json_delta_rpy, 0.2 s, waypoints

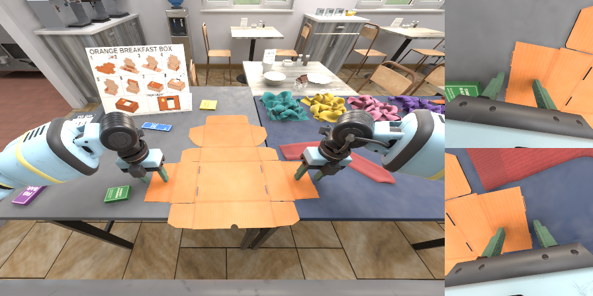R 474 -285 21, 0 7 -100, 2 -100 -7, 60. L 468 225 17, -1 -7 -100, 1 -100 7, 60. Base. Head 0 48. Camera 211 0 455, 67 0 -74, 0 -100 0

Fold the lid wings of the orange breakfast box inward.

{"right": {"position": {"x": 0.0, "y": 0.0, "z": -2.7}, "rotation": {"roll": -0.4, "pitch": -0.4, "yaw": -0.3}}, "left": {"position": {"x": 0.0, "y": 0.0, "z": -2.7}, "rotation": {"roll": 0.1, "pitch": 0.0, "yaw": 0.0}}, "base": {"forward": 0.2, "left": -0.4, "turn_left": 0.0}, "head": {"pan": 0.1, "tilt": -0.1}}
